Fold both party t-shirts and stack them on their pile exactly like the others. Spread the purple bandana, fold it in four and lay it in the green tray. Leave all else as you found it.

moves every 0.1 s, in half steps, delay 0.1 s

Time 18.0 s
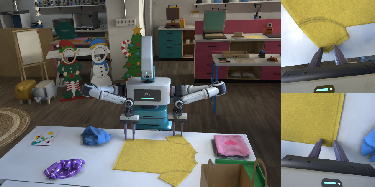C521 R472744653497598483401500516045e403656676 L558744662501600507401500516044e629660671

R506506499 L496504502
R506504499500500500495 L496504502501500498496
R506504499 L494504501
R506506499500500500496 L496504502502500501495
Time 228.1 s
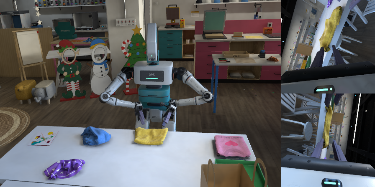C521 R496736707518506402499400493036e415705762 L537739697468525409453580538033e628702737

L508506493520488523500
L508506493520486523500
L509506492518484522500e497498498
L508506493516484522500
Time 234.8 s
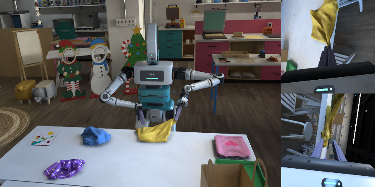C521 R496736707518506402499400493036e415705762 L557728690460572444487557581003e653670758

L515490514496528489500
L511492511496522492500
L508494506499514494500
L506498502500508497500
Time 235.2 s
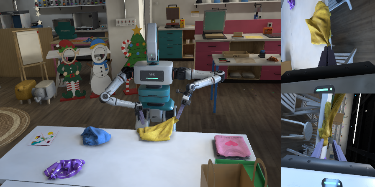C521 R496736707518506402499400493036e415705762 L561726693455574451509559580003e655667765

L502500501
hold
hold
hold
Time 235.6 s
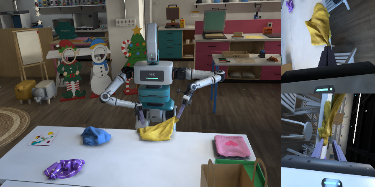C521 R496736707518506402499400493036e415705762 L561726693454575452512559580003e655667766

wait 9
R503506500500500500503
R507516501500500500510
R512526501
R516534502500500500517
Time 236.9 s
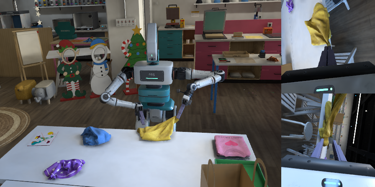C521 R497738707518506402499400493036e416706762 L561726693454575452512559580003e655667765

R519536502
R519536502500500500503
R514528501
R509518502
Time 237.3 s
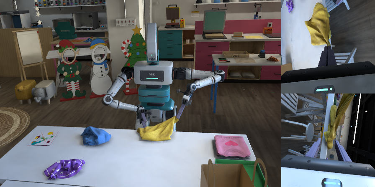C521 R501746707517506402499400494056e421712763 L561726693454575452512559580003e655667765

R504508501
hold
R500500500
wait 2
R502504494500500500494e506498492
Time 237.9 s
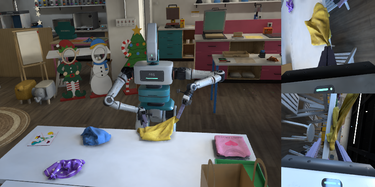C521 R502748708518506402499400494056e422713763 L561726693454575452512559580003e655667765

R507506485499502502480
R508508476497504500500
R511510470496504499468
R511510463494502501500
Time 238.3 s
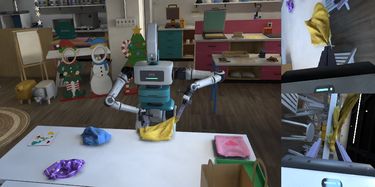C521 R503749704516505401499400495046e425714761 L561726693454575452512559580003e655667766

R510506457496502502497
R506502459497502500500
R506500464e512492484
R502500471
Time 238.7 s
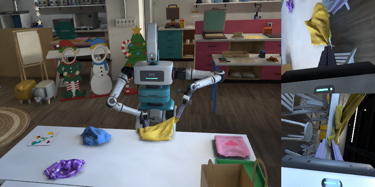C521 R505751696514501401499400499022e429715760 L561726693454575452512559580003e655667766

R502500481502500501494
R501494488
R501492493500500500497
R499492494
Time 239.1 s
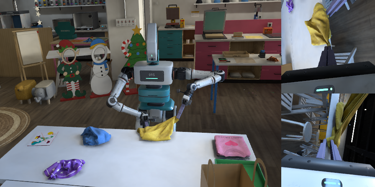C521 R506750691514502401500400498016e430713757 L561726693454575452512559580003e655667766

R499492494
R501494493
R499494492
R499496494
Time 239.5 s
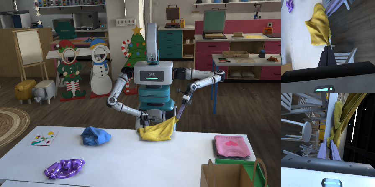C521 R505749689514502401500400498013e430712757 L561726693454575452512559580003e655667766

hold
R498500499500500500493
R498500499500500500493
R500500497500500500493
hold
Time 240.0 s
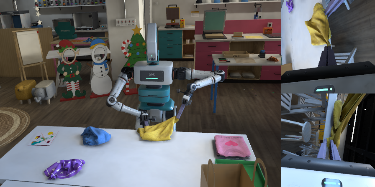C521 R505748689514501401500400498013e429712757 L561726693454575452512559580003e655667766

R500502497502500501495
hold
hold
hold
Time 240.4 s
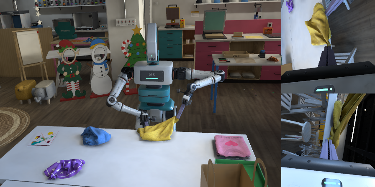C521 R505748689514502401500400498003e429712757 L561726693454575452512559580003e655667766

hold
hold
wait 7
R498502506501500498510 L503496502503500500500
R498502516501500498520 L505490507504502501500
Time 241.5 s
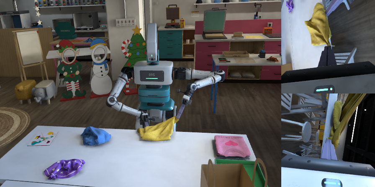C521 R505748689514502401500400498000e429712757 L561725694454575452512559580003e655667766

R496504528500500500500 L507482511507502501500
R496506538500500500537 L512478514507502501500
R497510546e497510510 L514472518509502502500
R500512548503498500523e497508510 L515468520510504503500
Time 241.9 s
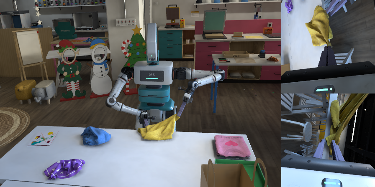C521 R505749696514502401500400498037e428714759 L563721696453577457513555583003e656666768

R501514544506496499500e495508513 L514466518510504503500
R500516538506496499506e493508512 L512468517510502503500
R501512531504498498500e495506509 L510476513509502502500
R501510521503498500500 L508484509506502502500
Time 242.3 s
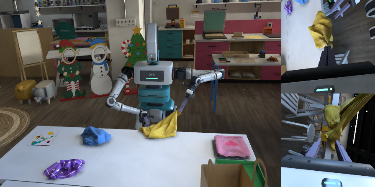C521 R505752705517505402499400494056e427715761 L566714700451579463513548586003e657665773

R500506510 L503492505
R500502503
L500500500
hold
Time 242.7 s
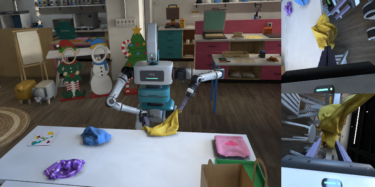C521 R505753708517506402499400493056e427716762 L567713701450579465514547587003e657664774

hold
R500500500
hold
hold
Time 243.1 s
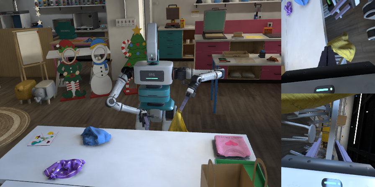C521 R505753708517506402499400493056e427716762 L567713701450579465514547587003e657664774

hold
hold
hold
hold
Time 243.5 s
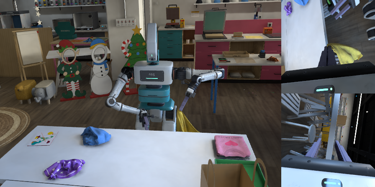C521 R505753708517506402499400493056e427716762 L567713701450579465514547587003e657664774

hold
hold
hold
hold
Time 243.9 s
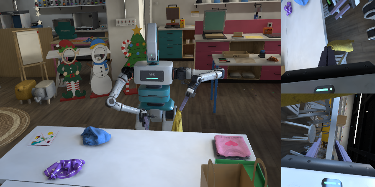C521 R505753708517506402499400493056e427716762 L567713701450579465514547587003e657664774

hold
hold
hold
hold
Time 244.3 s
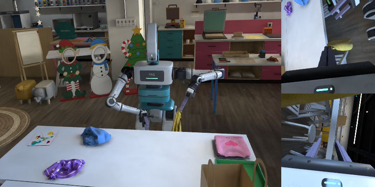C521 R505753708517506402499400493056e427716762 L567713701450579465514547587003e657664774

hold
hold
hold
hold
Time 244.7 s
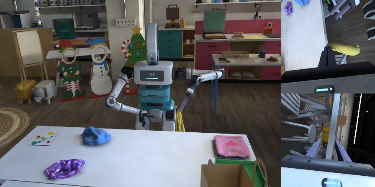C521 R505753708517506402499400493056e427716762 L567713701450579465514547587003e657664774

hold
hold
hold
hold
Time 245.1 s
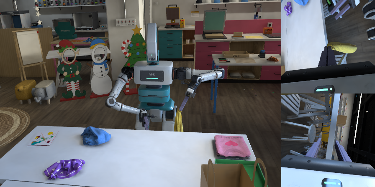C521 R505753708517506402499400493056e427716762 L567713701450579465514547587003e657664774

hold
hold
hold
hold
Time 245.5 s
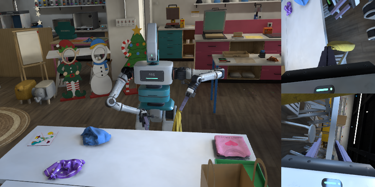C521 R505753708517506402499400493056e427716762 L567713701450579465514547587003e657664774

hold
hold
hold
hold
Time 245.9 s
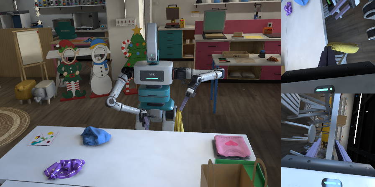C521 R505753708517506402499400493056e427716762 L567713701450579465514547587003e657664774

hold
hold
hold
hold
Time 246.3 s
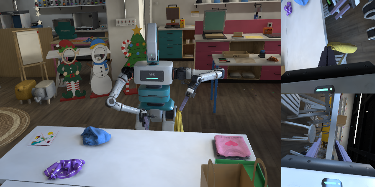C521 R505753708517506402499400493056e427716762 L567713701450579465514547587003e657664774

hold
hold
hold
hold
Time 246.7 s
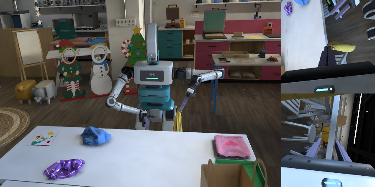C521 R505753708517506402499400493056e427716762 L567713701450579465514547587003e657664774

hold
hold
hold
hold
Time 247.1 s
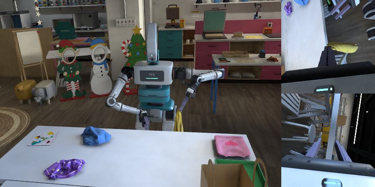C521 R505753708517506402499400493056e427716762 L567713701450579465514547587003e657664774

hold
hold
hold
hold
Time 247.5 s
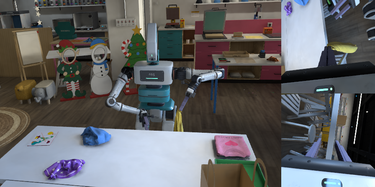C521 R505753708517506402499400493056e427716762 L567713701450579465514547587003e657664774

hold
hold
hold
hold
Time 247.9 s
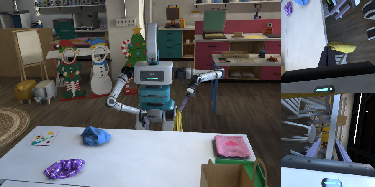C521 R505753708517506402499400493056e427716762 L567713701450579465514547587003e657664774

hold
hold
hold
hold
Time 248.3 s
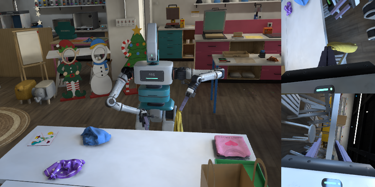C521 R505753708517506402499400493056e427716762 L567713701450579465514547587003e657664774

hold
hold
hold
hold
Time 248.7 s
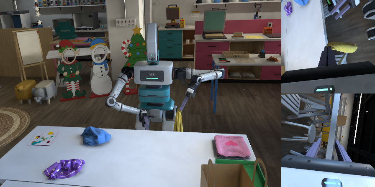C521 R505753708517506402499400493056e427716762 L567713701450579465514547587003e657664774

hold
hold
hold
hold
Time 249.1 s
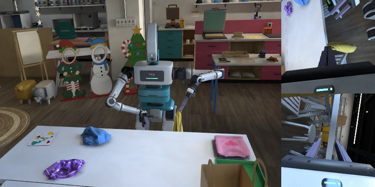C521 R505753708517506402499400493056e427716762 L567713701450579465514547587003e657664774

R494494501501498498500 L497488500
R488488503501496498497 L492474501497500500500
R481482505500494500500 L485460503496502502500
R475476506500494500500 L479448504495502503500
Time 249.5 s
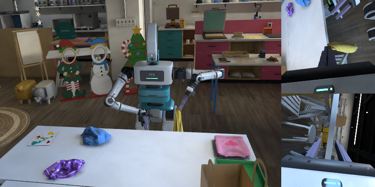C521 R503751708520507402499400493056e424714763 L566709701450579464514548587003e657664773

R473472505500492500500e452472516 L475438503493502505500
R472470503498490499497e446472526 L473434505493502505500
R473470505498490499500e449470526 L472432503491502505500
R475472506500490500500e452470529 L470432502488502506500
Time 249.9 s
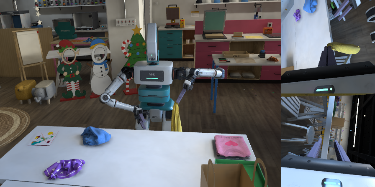C521 R497745709526507404499400493050e414708766 L561695702447575461513553584003e656664770

R476472504500490500500e452470536 L472432501488502506500
R476472502500490497500 L470432502489504504500
R476472502500490497500 L469432501488504506500
R480472502500490500500 L469434501488502506500
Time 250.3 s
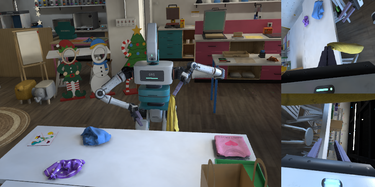C521 R492739710533507406498400492050e404701773 L554680703443569456513561578003e655662764

R480472502500492500500e464466533 L469432501486502505500e485480468
R480474502501492498500e464472543 L469432501486502505500
R482474501501490498500 L469432501488502506500
R484472500500490500500 L470432499488502506500
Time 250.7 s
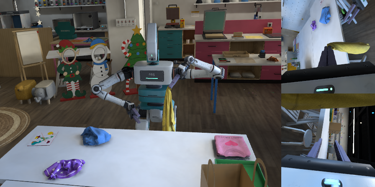C521 R487733711540507409498400491050e396693780 L547665703440563450511568572003e652658756

R484472500500490500500 L470432499486502505500
R486472502498488499500 L472432501486502505500
R489472501498488499500 L472430501486502505500
R490470500498486499500 L473430499486502505500
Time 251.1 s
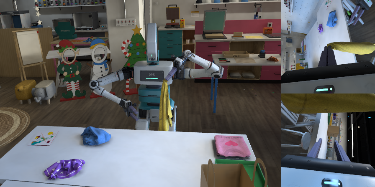C521 R484727711547507412499400492050e390685787 L541650703438556445510575565003e647653748

R491468498498486499500 L474430497485502503500
R490470500498486499500 L474430497485502503500e476466479
R492470501498486499500 L476430499486502505500e474462485
R493470499498486499500 L476430499486502505500
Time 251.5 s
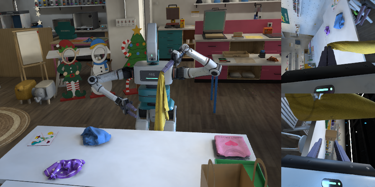C521 R482720711557505418499400493050e387678795 L535634703435548441509582556003e640646741

R496472499498486499500 L477436497488502503500
R496476499498488499500 L480442500488500503500
R497482500500492500500 L486454499490500503500
R497486500500494500500 L490468500493500502500
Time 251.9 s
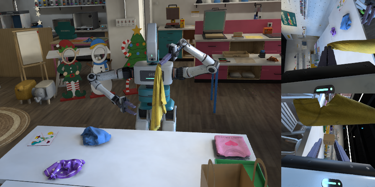C521 R481714711564504423499400493050e386674801 L530621703434541437508587549003e634639738

R500492500 L496484499
hold
L500500500499502502500
hold
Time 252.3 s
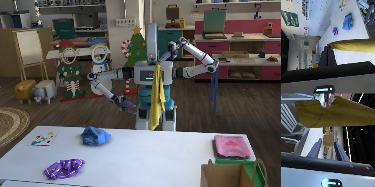C521 R481713711566504425499400493050e385673802 L529617703434539436507588547003e633637737

hold
hold
hold
hold
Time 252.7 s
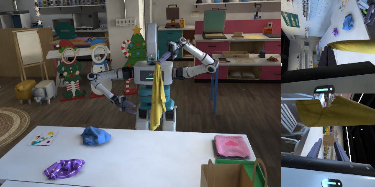C521 R481713711566504425499400493050e385673802 L529618703433539437507588547003e633637737

hold
hold
hold
hold
